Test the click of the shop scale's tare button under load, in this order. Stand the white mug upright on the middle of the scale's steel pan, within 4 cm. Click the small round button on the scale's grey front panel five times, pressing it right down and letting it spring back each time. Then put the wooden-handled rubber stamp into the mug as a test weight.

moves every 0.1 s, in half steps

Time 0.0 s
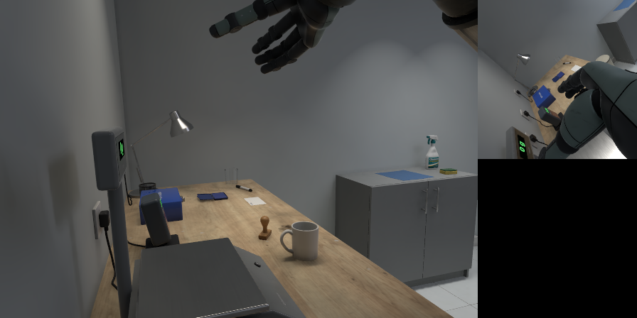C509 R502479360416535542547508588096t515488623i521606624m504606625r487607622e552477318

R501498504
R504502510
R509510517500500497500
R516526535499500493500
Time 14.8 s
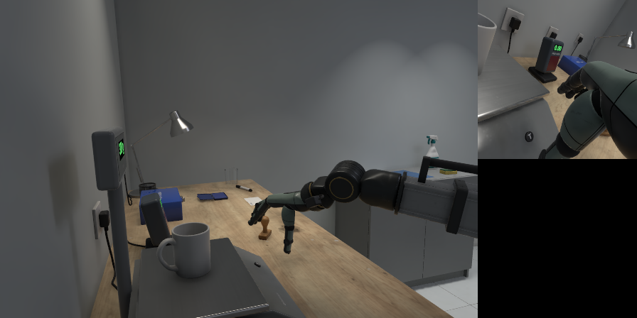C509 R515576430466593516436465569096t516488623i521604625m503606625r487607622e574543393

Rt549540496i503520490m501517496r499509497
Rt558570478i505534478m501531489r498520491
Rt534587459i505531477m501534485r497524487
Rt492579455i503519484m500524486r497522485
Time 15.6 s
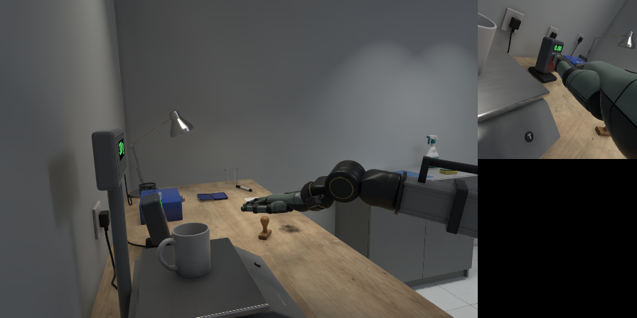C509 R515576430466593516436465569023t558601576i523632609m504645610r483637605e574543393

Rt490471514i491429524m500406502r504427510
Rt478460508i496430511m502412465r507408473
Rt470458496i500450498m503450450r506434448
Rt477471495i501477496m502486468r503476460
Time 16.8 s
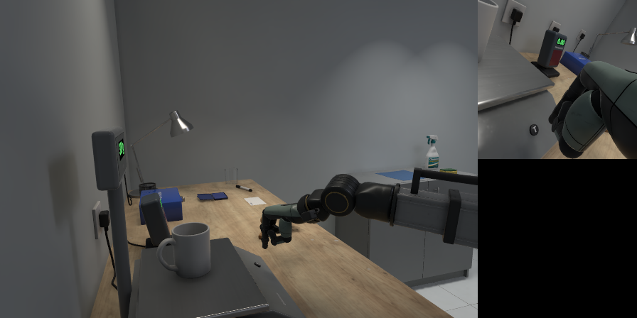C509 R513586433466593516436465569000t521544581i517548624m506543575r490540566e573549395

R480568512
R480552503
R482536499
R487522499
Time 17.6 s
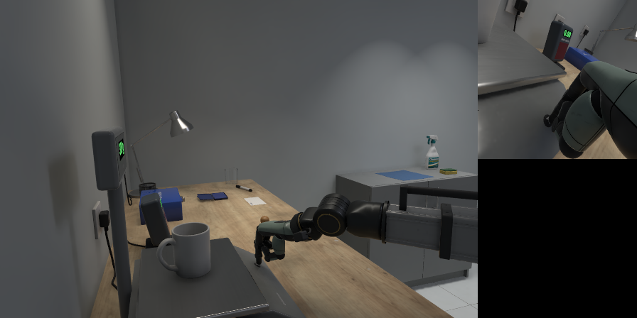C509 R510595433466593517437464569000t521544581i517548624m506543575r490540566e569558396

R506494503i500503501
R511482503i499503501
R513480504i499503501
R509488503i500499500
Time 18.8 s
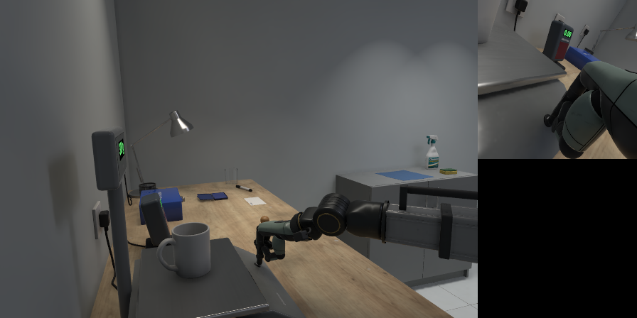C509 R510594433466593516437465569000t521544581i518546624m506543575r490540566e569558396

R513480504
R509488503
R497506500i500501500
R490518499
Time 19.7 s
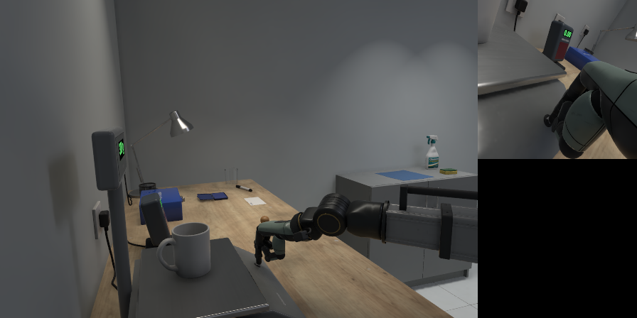C509 R510595433466593517437465569000t521544581i517548624m506543575r490540566e569558396

R510482504
R511482506
R507488504i500498499
R499506501i501496499
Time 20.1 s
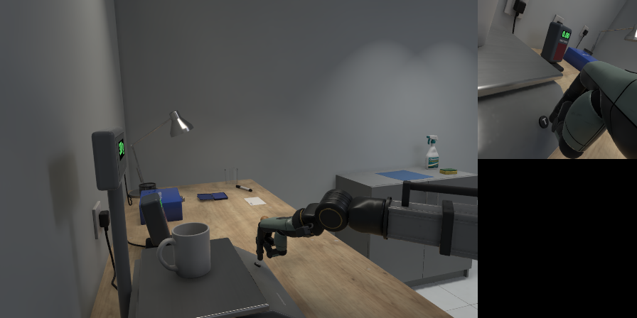C509 R511593434466593516436465569000t521544581i517549625m506543575r490540566e570556396

R490518499
R490518499
Ri500501500
R499504499
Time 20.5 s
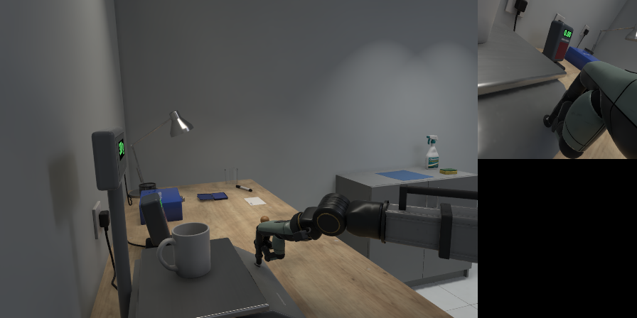C509 R510595433466593517437465569000t521544581i518547624m506543575r490540566e569558396

R500502500i499501500
R506492503
R511484503i500499500
R513482504
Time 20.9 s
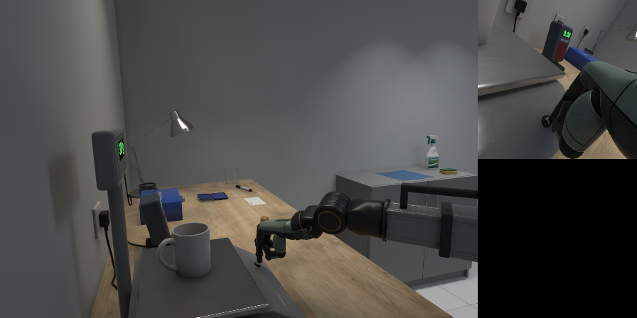C509 R511594433466593516436465569000t521544581i517548624m506543575r490540566e569557396

R509488503i500500501
R499504501
R490518499
R489520497
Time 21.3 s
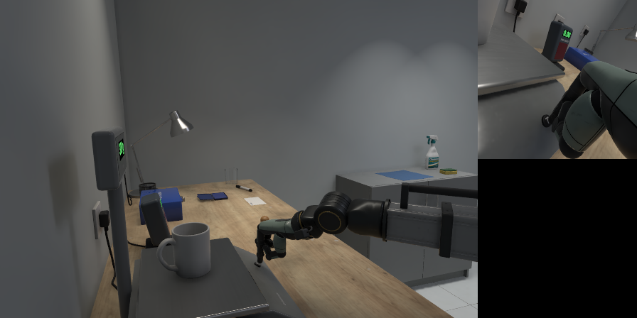C509 R510594433466593516436465569000t521544581i517547624m506543575r490540566e569557396

hold
hold
R499502501
R503496503
R509484503
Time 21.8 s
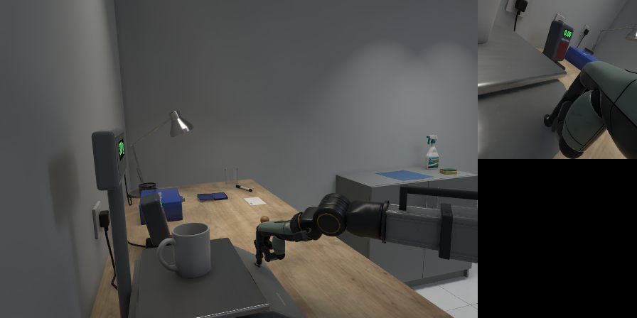C509 R510595433466593516437465569000t521544581i517547624m506543575r490540566e569558396

R520460503i500502501
R528438500
R531422494i500501500
R528422488
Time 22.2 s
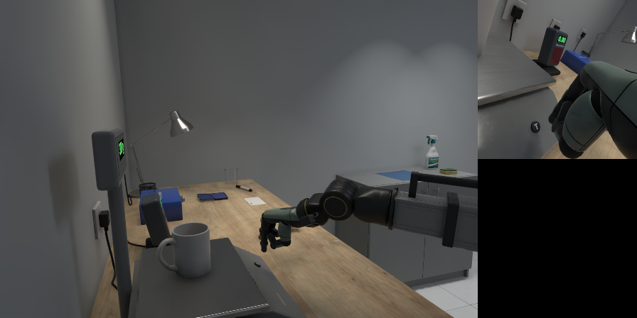C509 R514585433466593516436465569000t521544581i517548624m506543575r490540566e572551395

R521434490
R515452493
R508474497
R504488499
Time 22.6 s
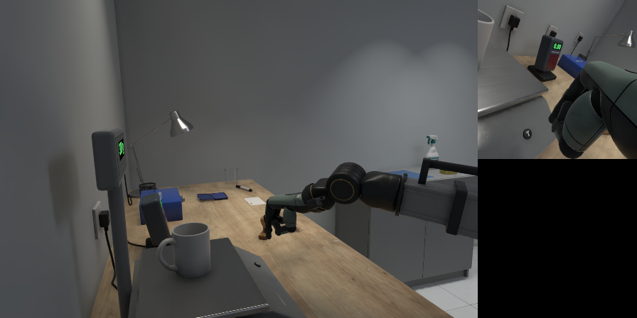C509 R516577431466593516436465569000t521544581i517548624m506543575r490540566e575544394

hold
hold
hold
Rt500501502i499503501
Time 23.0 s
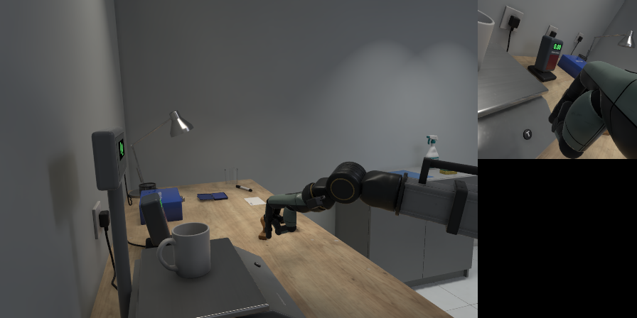C509 R516577431466593516436465569000t521544581i517548624m506543575r490540566e575544394

Rt499498517i498517504
Rt497481538i497537504
Rt496458540i499547499
Rt496449523i500538495
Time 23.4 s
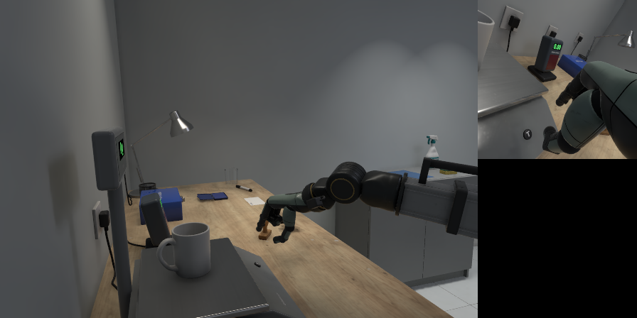C509 R516577431466593516436465569037t517516624i515591628m506543575r490540566e575544394

hold
Rt498482497
Rt499493498
hold
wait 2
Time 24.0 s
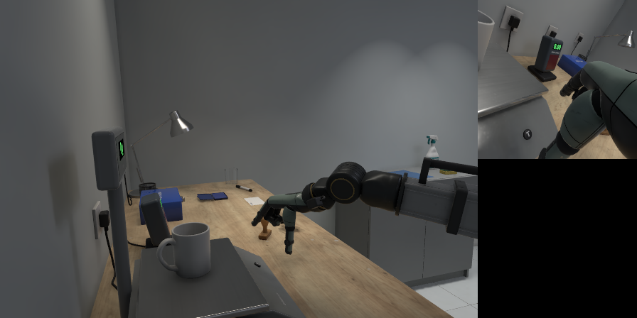C509 R516577431466593516436465569070t515487623i515602625m506543575r490540566e575544394

R503496514499504501500t500503501i500496501
R506494531496510501500t500507502i500493501
R509490562492520503500t500510501i500491500
R511486589486530506500t500511501i500495499
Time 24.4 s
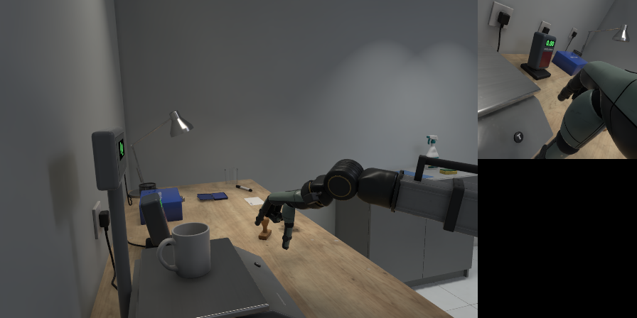C509 R517576437466593516442466574056t515496625i515591627m506543575r490540566e574543396

R514484614485538507500t500510500i500497498
R515486630482542507500t500510500i500496499
R515490636482544507500t500510500i500493500
R517494637480544509500t500509500i500495500
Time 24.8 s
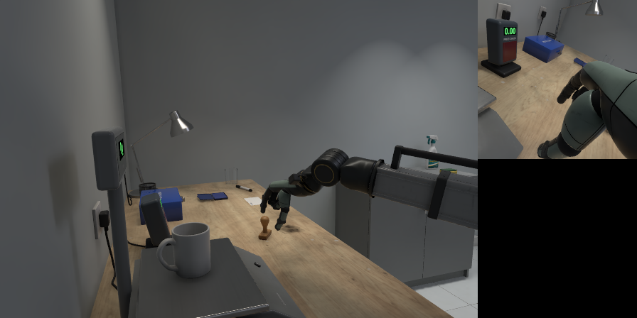C509 R519574458466593514462473589040t515509625i515585626m506543575r490540566e570540411

R517498637480546509500t500502500i500495500
R517502637480546509500t500502500i500496500
R517506637480546509500t500502500i500496500
R517510637482546507500t501516498i501484498m500500497r500500498
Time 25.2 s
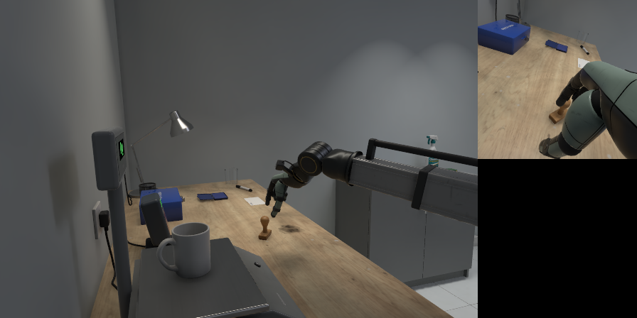C509 R522575480464593512488483598034t515513625i515580625m506543575r490540566e566538429

R517514637482546507500t500500499i500499500m500500499r500500501
R517518634482546507500t500497500r500500501
R517520629482542507500m500500502
R515522619485540507500m500500501
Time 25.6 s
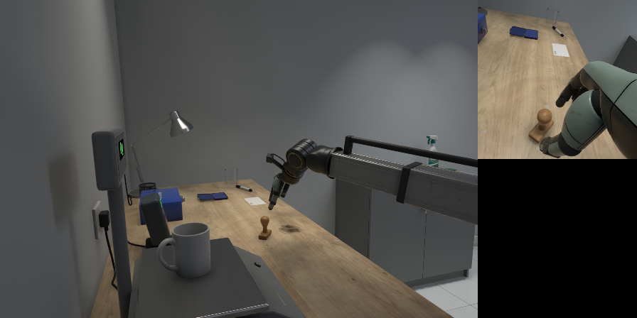C509 R524578502463592511514494599033t515513624i515579625m506543574r490540566e560538449

R512518593486530506500i500501500
R509514565490522504500
R506506534
R503502514
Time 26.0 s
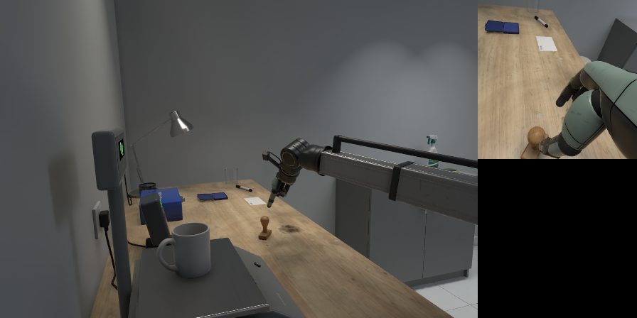C509 R525581513462592510526500597034t515513625i515580625m506543574r490540566e557538461

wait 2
R501498501
hold
R500504500
R497514500
R490530502
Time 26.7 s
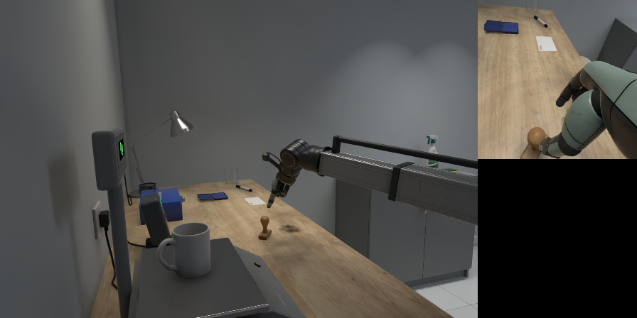C509 R525582513462592510526500596034t515513625i515580625m506543574r490540566e557539462

R483550503
R480558503
R480558503
R483548503t500504500i500497500
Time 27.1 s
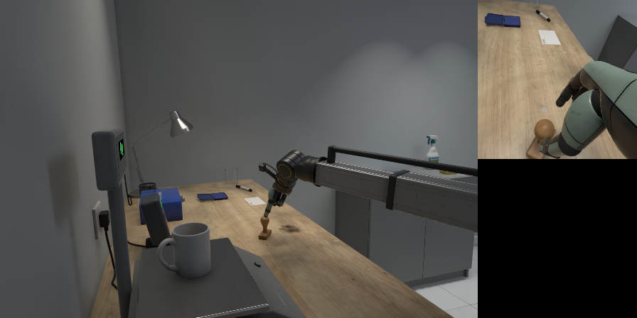C509 R522590514462592510526500596034t515513625i515580625m506543574r490540566e554547462

R486538503t500507500i500493500
R490526502t500510500i500490500
R496514501t500511500i500489500
Rt500511500i500489500
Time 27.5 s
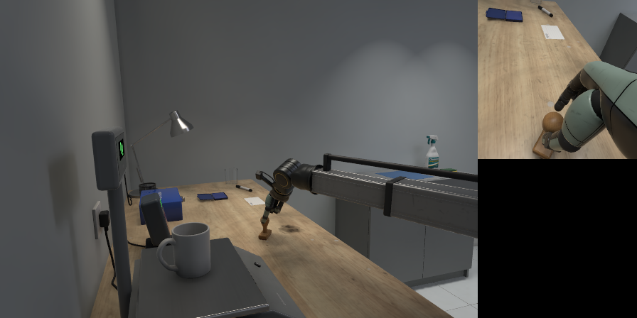C509 R520596514462592510526500596019t515523625i515570626m506543574r490540566e552552463

Rt500510500i500494500
Rt500500499i500498499
Rt500505498i501493498m500500499r500500499
Rt501510497i502487496m500500497r500500497
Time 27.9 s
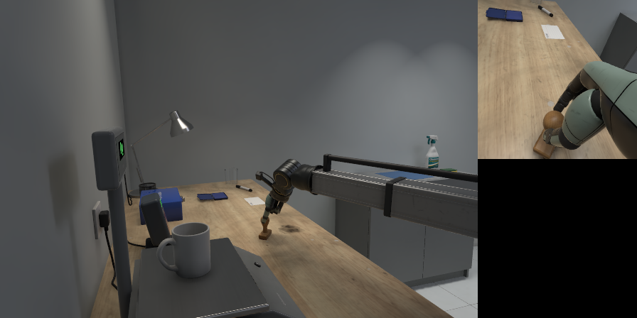C509 R520596514462592510526500596014t515526624i515567625m506543574r490540566e552552463

Rt501514496i502485496
Rm500500497r500500497
Rt501515496m500500497r500500497
Rm500500497r500500497
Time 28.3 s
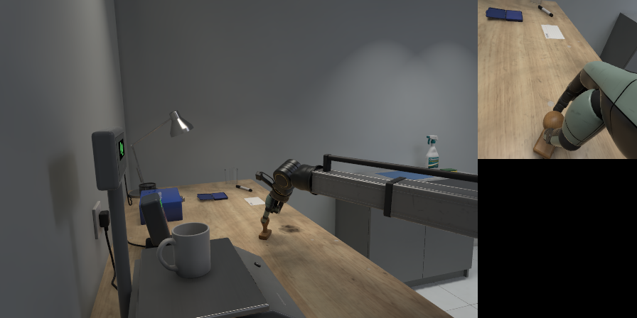C509 R520596514462592510526500596013t515526624i515565625m506544570r490540561e552552463

R500498500m500500497r500500497
hold
Rm500500497r500501497
hold
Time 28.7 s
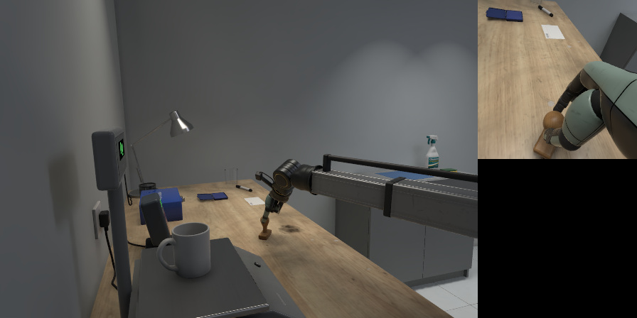C509 R520596514462592510526500596013t515526624i515565625m507544566r490541558e552552463

Rm500500497r500501498
hold
R503496500m500501498r500501499
R503486500
R503474500
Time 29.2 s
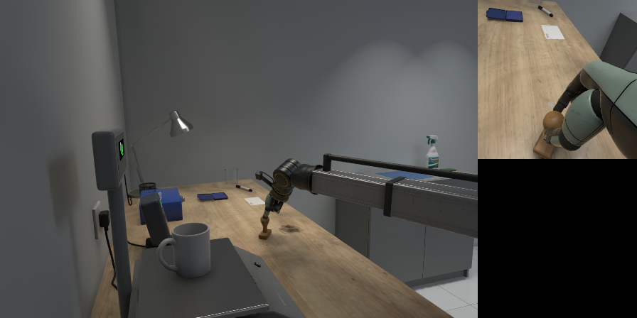C509 R520595514462592510526500596013t515526624i515565625m507545563r490542556e552551463

R503458500
R501444499501498501500
R500420494500494503500
R497400489500488506500
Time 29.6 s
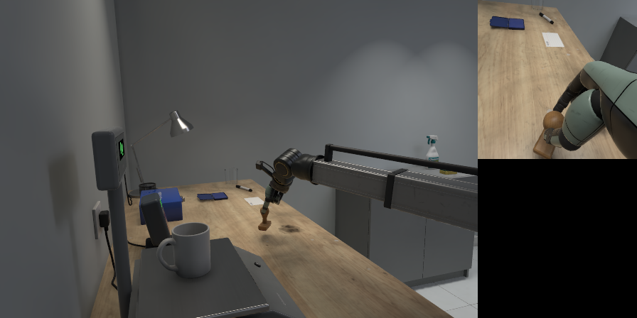C509 R520585513461592510525500597013t515527624i515565625m507545563r490542556e553545462

R494380480500484508500
R488374469500482508500
R483378452499480510500
R475386437500478511500
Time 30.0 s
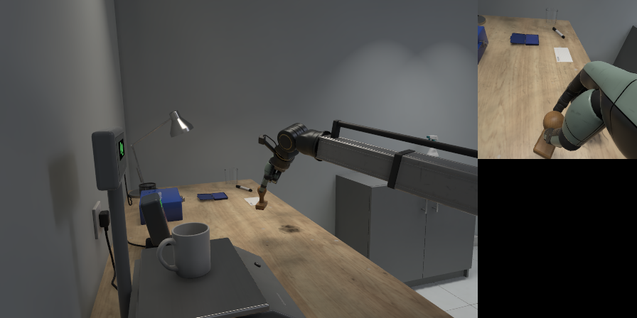C509 R517565507456590505514501599013t515527624i515565625m507545563r490542556e555528459

R468400418500476511500
R464414406502474513500
R458434394500474511500
R455450386500476511500
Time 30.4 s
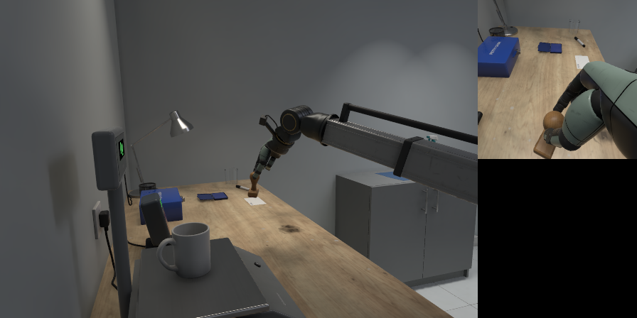C509 R511552493450587500502501600013t515527624i515565625m507545563r490542556e556517449

R452462383500476511500
R451470379499476513500
R451474379499476513500
R449476377499476513500
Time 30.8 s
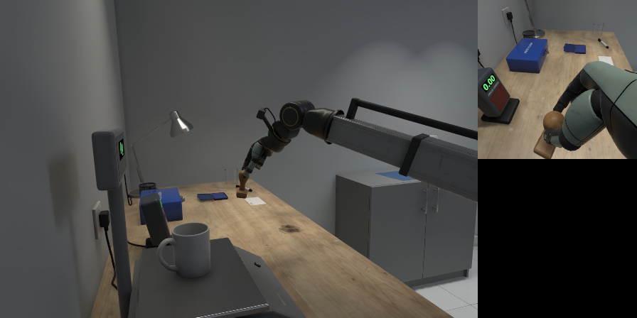C509 R503547473445584493488500599013t515527624i515565625m507545563r490542556e555514434

R449476377500476511500
R451476379500478511500
R452476377500478511500
R451476376500476511500
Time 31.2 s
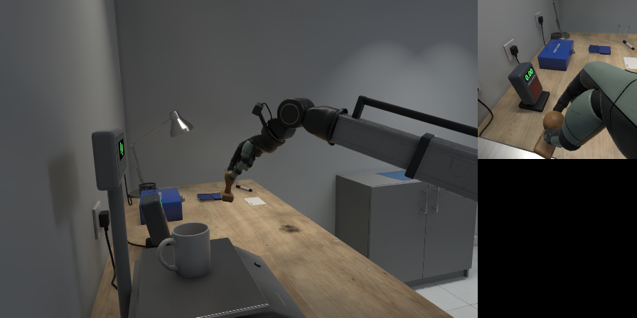C509 R493543449441580485474498597013t515527624i515565625m507545563r490542556e552513419

R449476377500476511500
R451476379500476511500
R451478379499476513500
R451484379499478513500
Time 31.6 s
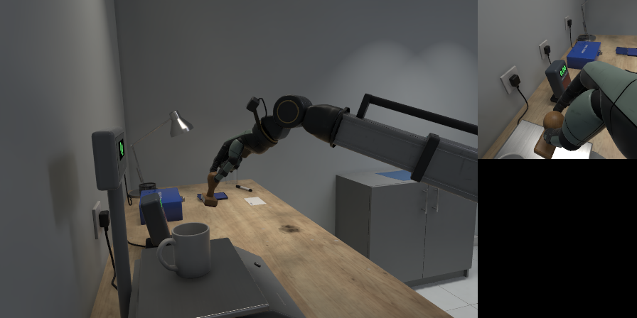C509 R484539428439576477461496592013t515527624i515565625m507545563r490542556e549512406

R454502387499480510500
R459518401499484507500
R471528430
R483528455
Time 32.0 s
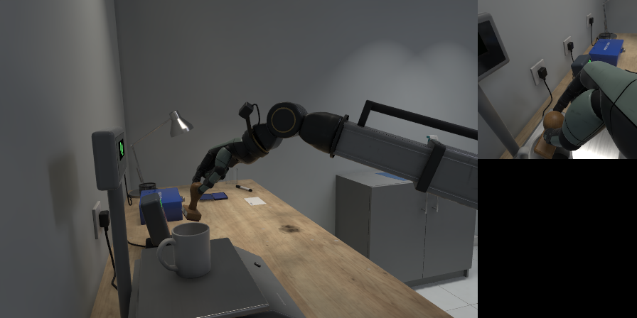C509 R477542412438574472454495589013t515527624i515565625m507545563r490542556e545515394

hold
R500510494
hold
hold
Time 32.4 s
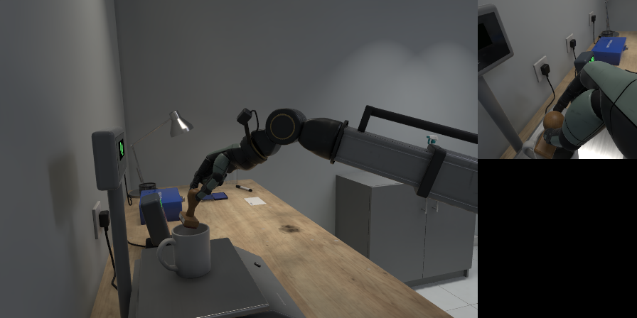C509 R476544410438573472453495588013t515527624i515565625m507545563r490542556e545518392

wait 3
R503496503
hold
hold
R503504506499500501500
R503510508497502503500
R503514508
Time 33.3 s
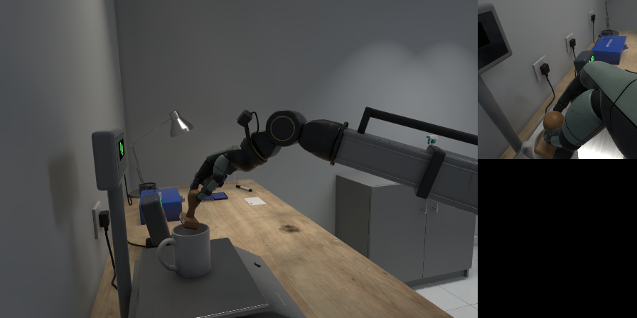C509 R476545411438573471454495589013t515527624i515565625m507545563r490542556e545519393

R506514506
R510512504499500501500
R513510504
R511506506500500500500
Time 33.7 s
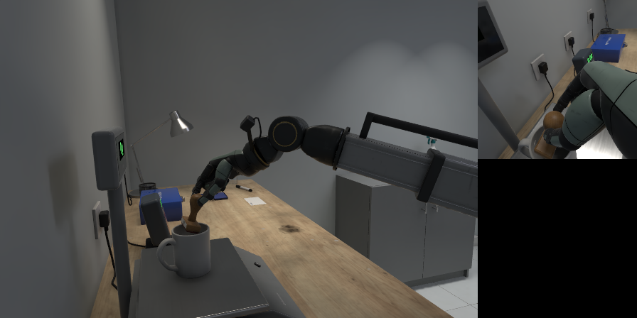C509 R477547411437572471454496589013t515527624i515565625m507545563r490542556e546521393

R510502504501500496500
R501500501504500487500
R493498499507500479500
R484498496510500473500t502514497r500501499
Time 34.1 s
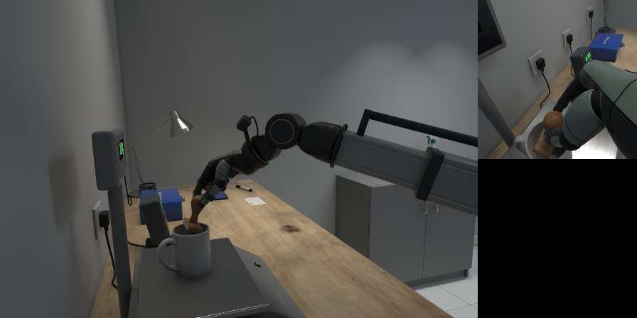C509 R477548411443577473454497589013t515527624i515565625m507545563r490542556e545520393

R480498495511500469500
R479502493512500467500
R479504493511500469500
R482512496510500473500
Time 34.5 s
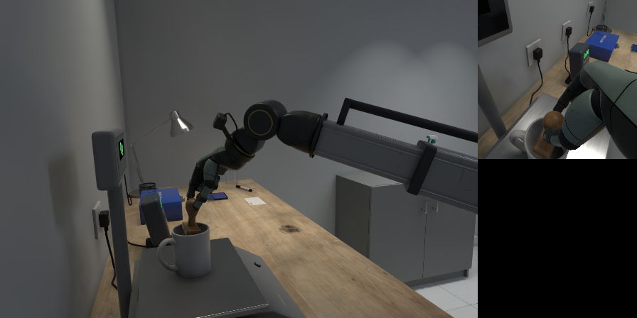C509 R474549410458588479454499589013t516527624i515565625m507545563r490543555e535514390

R486514497507500482500
R491512497506500489500
hold
hold
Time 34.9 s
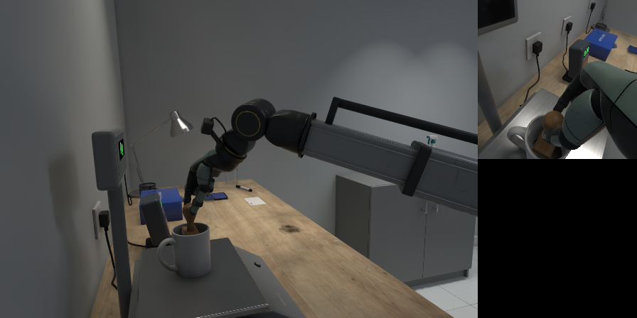C509 R473551410464591481454500589013t516527624i515565625m507545563r490543555e530514389

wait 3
R501498501
hold
hold
R500510500
R500524500
R499538501
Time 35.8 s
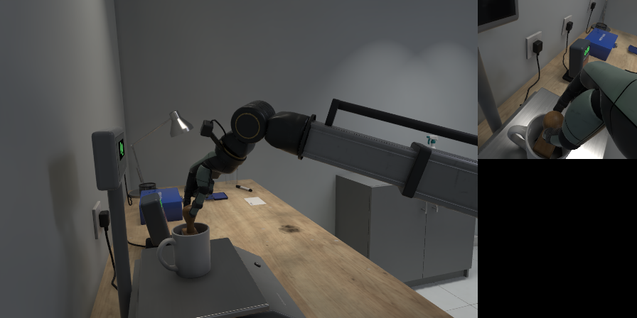C509 R472553410464591481454500589013t516527624i515565625m507545563r490543555e529515388

R499546501
R501546501
R501544501
R501534501
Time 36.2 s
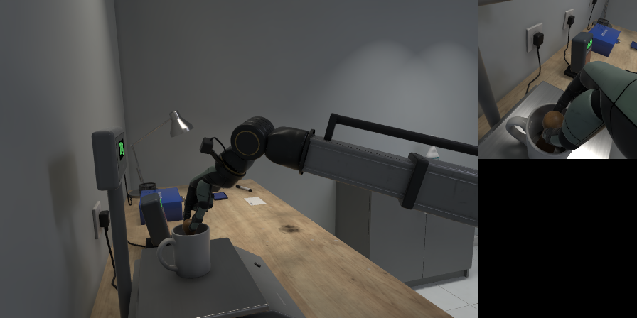C509 R472561410464591481454500589013t516527624i515565625m507545563r490543555e529522388

R501528501
R501516501
hold
hold
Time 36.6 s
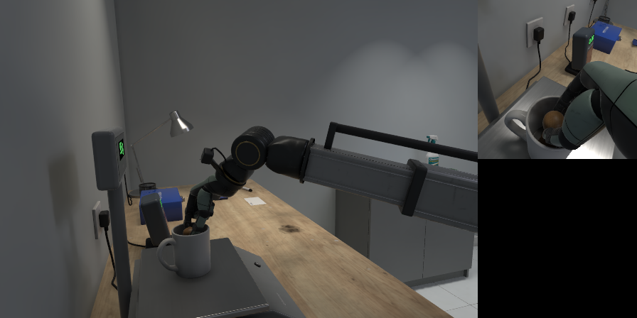C509 R472564409464591481454500589013t516527624i515565625m507545563r490543555e529525388

hold
Rt500510497i501489497
Rt500503499i500496499
Rt500499500i500501500
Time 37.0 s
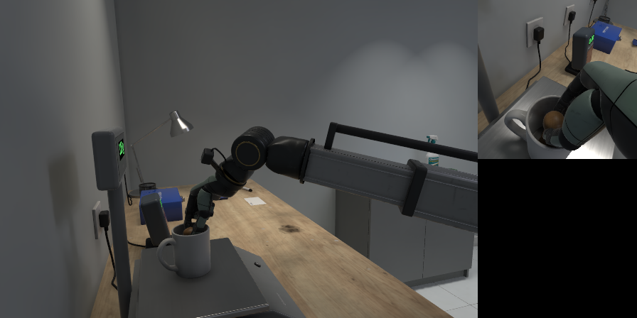C509 R472565409464591481454500589014t515526624i515565625m507545563r490543555e529525388

hold
Ri500501500
Rt501500500i500501500
Rt500498500i500504500
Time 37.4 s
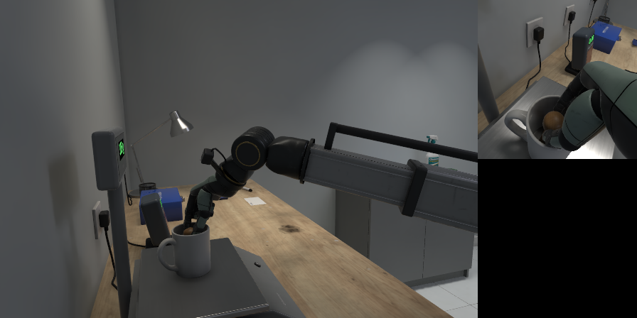C509 R472565409464591481454500589016t515524624i515567625m507545563r490543555e529525388

Rt500497500
Ri500505500
Rt501496500i500505500
R501498501i500506500
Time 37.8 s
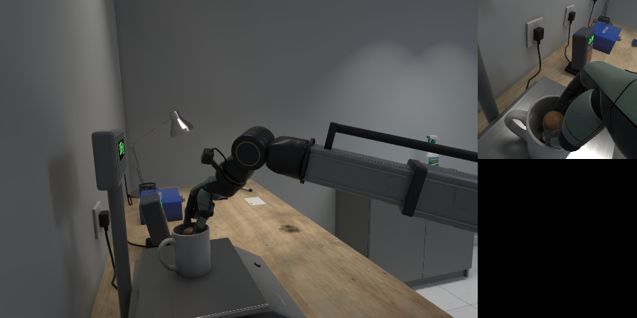C509 R472564409464591481454500589016t516524624i516567625m507545563r490543555e529525388

R501490501t501495500i500506501
R501478501t500493500i500508501
R500460503t499489500i499512500m500499505r500498504
R504442501t499487500i500514500m500500506r500497506
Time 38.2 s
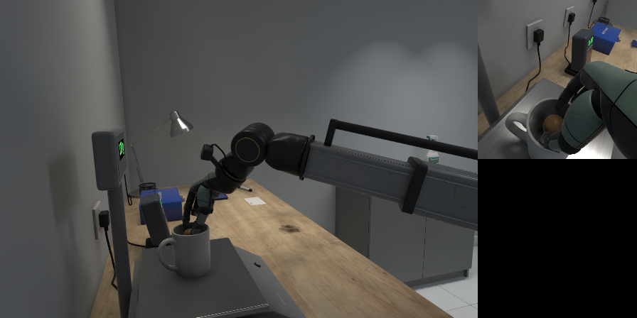C509 R472562409464591481454500589026t516519624i516574625m507544564r490543556e529523388

R513422498t499487500i500514500m500500506r500497507
R530412493m500500506r500499506
R556414482t500493500i500506500m500499505r500500504
R580428472t500493500i500506500r500500503
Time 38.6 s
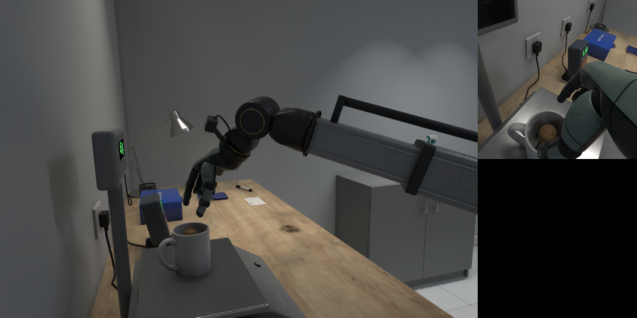C509 R476549408464591481454500589046t515505624i516589625m507544573r490540564e533512387

R601446465t500491500i500508500
R607456462t500490500i500509500r500500501
R604464465t500490500i500510499
R592468469499500499500t500491499i500508498
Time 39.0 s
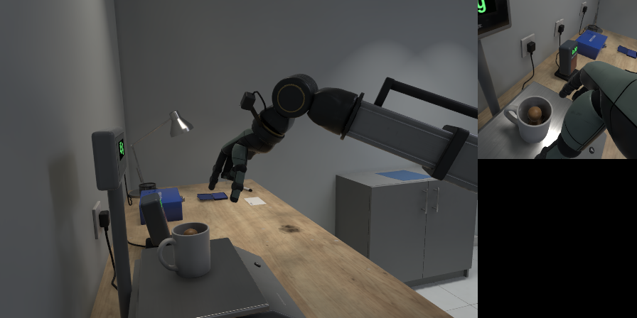C509 R493540402463591482454499589064t515493624i515601625m507543574r490540566e549505381

R570476477
R548482485
R527492493
hold
